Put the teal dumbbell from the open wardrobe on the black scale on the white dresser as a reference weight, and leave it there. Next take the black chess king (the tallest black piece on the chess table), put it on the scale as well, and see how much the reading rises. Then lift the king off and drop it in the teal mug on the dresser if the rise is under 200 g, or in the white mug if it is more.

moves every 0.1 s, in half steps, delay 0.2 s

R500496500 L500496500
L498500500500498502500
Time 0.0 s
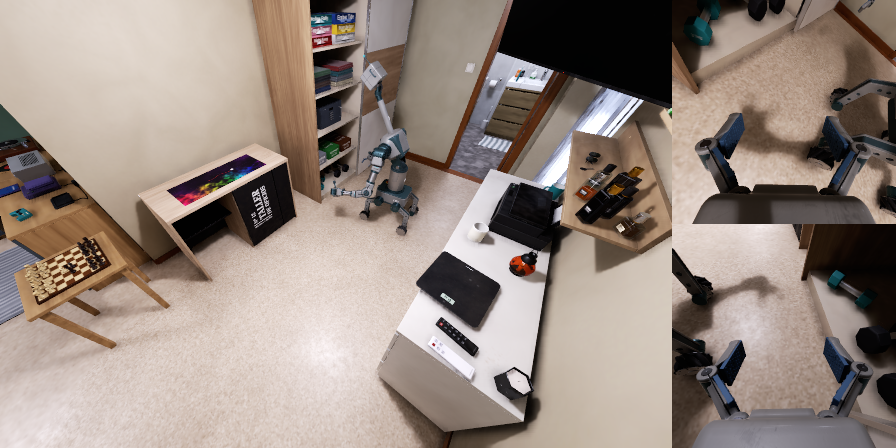C545 R587859856435553445431489571096e671816824 L509859725526555580594467492096e571815663

L492508502498492506500
R502498498 L480524504496484512500e516512520
L464542504494472520500e528520534
L454560498490462526500e544524544
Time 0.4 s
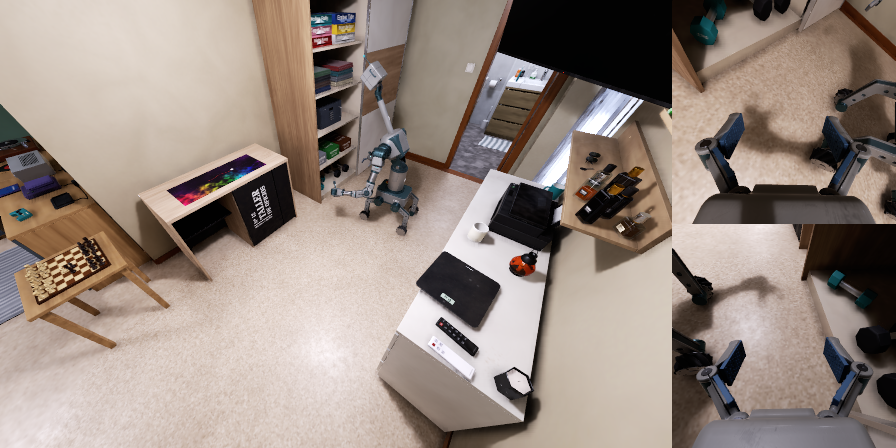C545 R587859856435553445431489571096e671816824 L506862726518557580596472498096e573816664

L450572484484452532500e556526552
L450582464476446538500e570524558
L462588440466444540500e578522566
L482590416458444538500e584516572
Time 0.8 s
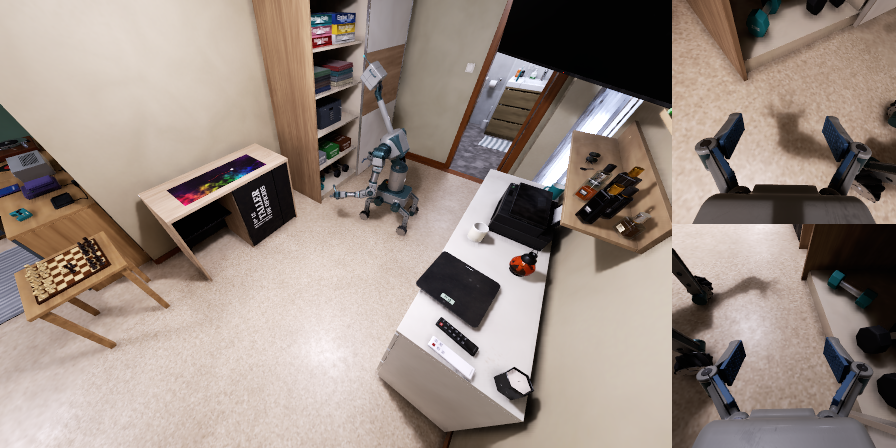C545 R587859856435553445431489571096e671816824 L497875723485564575596491527096e581820672

L508584400452448536500e588510574
L534574390446454532500e588502578
L556560392444460526500e580494576
L572546404444470522500e572488572
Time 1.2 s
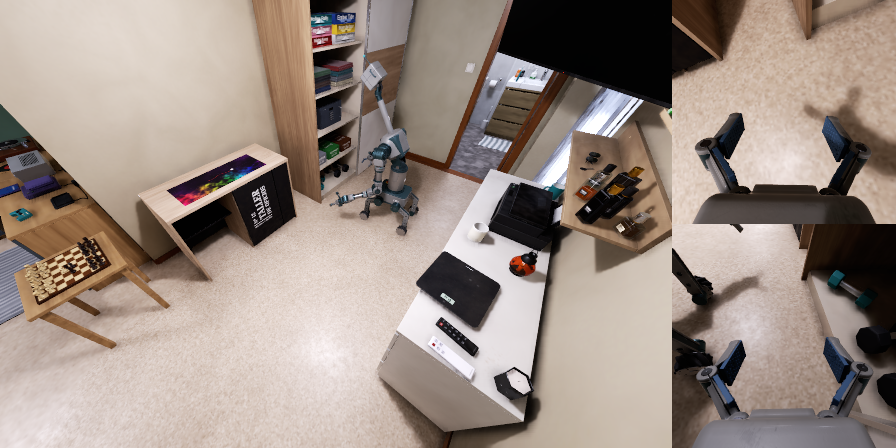C545 R587859856435553445431489571096e671816824 L496895705444573539577529557096e597824686

L580532420450478516500e562484566
L574520440458484510500e548484556
L558512458466490506500
L538506474478494504500
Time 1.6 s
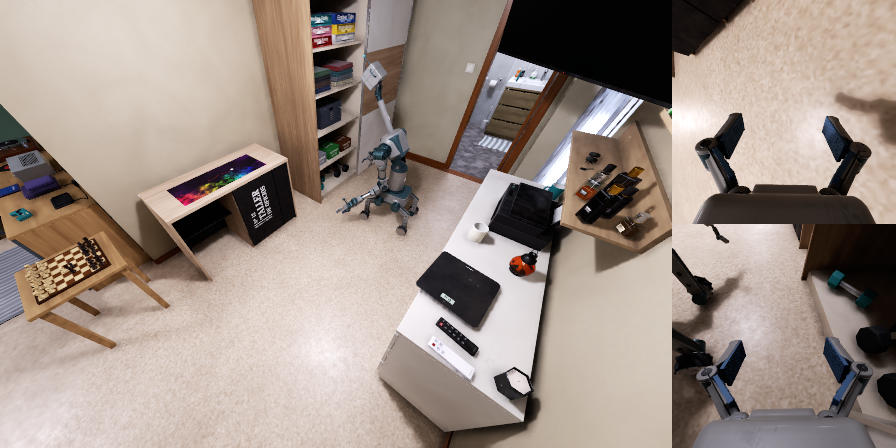C545 R587859856435553445431489571096e671816824 L511904686430572499560560553096e613821699

L520502488
hold
hold
hold
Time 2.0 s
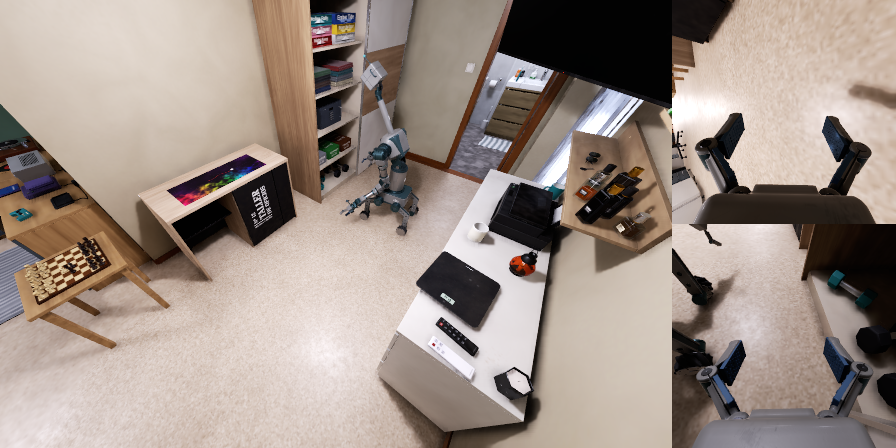C545 R587859856435553445431489571096e671816824 L518905682429569487557568547096e619819705

L500498500
hold
hold
L500496500
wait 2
